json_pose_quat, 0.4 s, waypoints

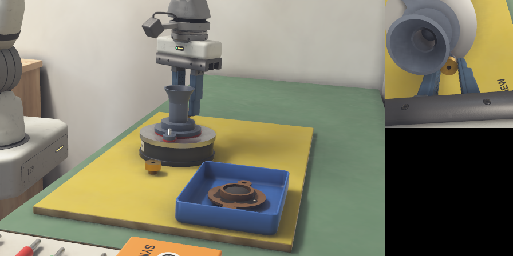R 517 -139 85, 0 -1 -100, -88 48 0, 25. Camera 694 -1129 325, -16 95 -27, 98 18 4
{"arm": {"position": [0.517, -0.139, 0.085], "rotation": [0.001, 0.512, -0.859, 0.003], "gripper": 0.025}}

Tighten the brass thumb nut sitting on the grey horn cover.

{"arm": {"rotation": [-0.001, 0.412, -0.911, 0.003], "gripper": 0.040}}
